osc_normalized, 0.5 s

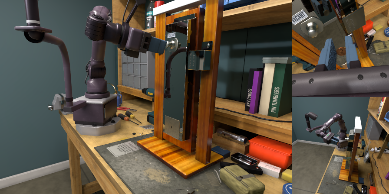R 365 -344 411, 83 52 -21, 48 -85 -21, 20. Camera 428 -892 368, -18 96 -20, 98 18 1

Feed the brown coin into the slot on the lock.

[0.021, 0.030, 0.487, 0.007, -0.431, 0.315, 0.68]
